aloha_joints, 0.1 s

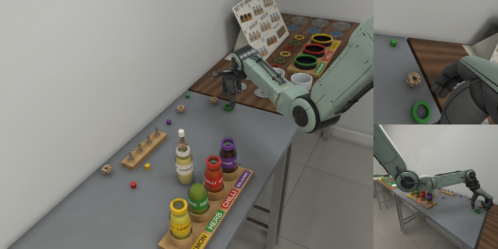R joints 24 22 76 -12 -63 21, 672 -284 49, 0 0 -100, 73 -68 0, 64, tips 20 15 149, 31 98 150, 8 97 150, -13 48 80. Torso joints 763. Base. Camera -27 702 810, 56 -58 -59, -75 -66 -6
[0.415, 0.392, 1.325, -0.218, -1.105, 0.370, 0.56, 0.020, 0.015, 0.149, 0.031, 0.098, 0.150, 0.008, 0.097, 0.150, -0.013, 0.048, 0.080, 0.763, 0.000, 0.000, 0.000]

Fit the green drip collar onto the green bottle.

[0.405, 0.396, 1.284, -0.228, -1.071, 0.389, 0.48, 0.020, 0.020, 0.149, 0.031, 0.094, 0.150, 0.008, 0.092, 0.150, -0.013, 0.049, 0.079, 0.763, 0.000, 0.000, 0.000]
